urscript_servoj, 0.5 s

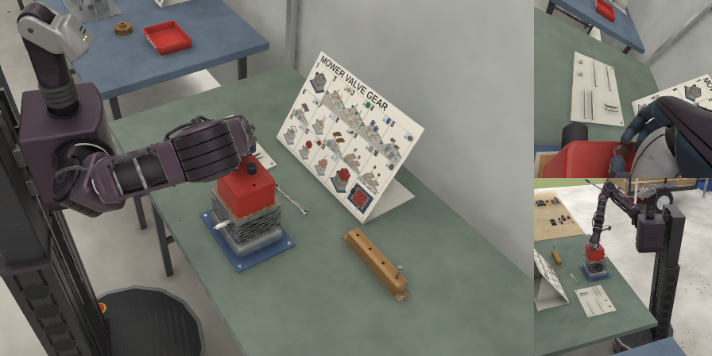R joints 132 31 -136 127 97 -19 17, 395 -8 208, 0 -1 -100, 37 93 -1, 8, tips 14 25 91, 15 54 92, 5 36 62, -8 34 55, -18 33 50. Torso joints 653. Base. Camera 209 -927 1080, 20 68 -70, 96 -27 1
servoj([2.2952, 0.5476, -2.3720, 2.2156, 1.6989, -0.3260, 0.2920])
rq_move(230)
set_thumb([0.014, 0.025, 0.091])
set_index([0.015, 0.054, 0.092])
set_middle([0.005, 0.036, 0.062])
set_ring([-0.008, 0.034, 0.055])
set_little([-0.018, 0.033, 0.050])
set_torso([0.653])
set_base([0.000, 0.000, 0.0000])

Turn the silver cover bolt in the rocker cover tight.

servoj([2.0514, 0.6747, -2.0842, 2.1082, 1.9871, -0.5924, -0.2900])
set_thumb([0.015, 0.025, 0.091])
set_index([0.015, 0.053, 0.092])
set_middle([0.005, 0.037, 0.061])
set_ring([-0.008, 0.034, 0.054])
set_little([-0.018, 0.033, 0.049])
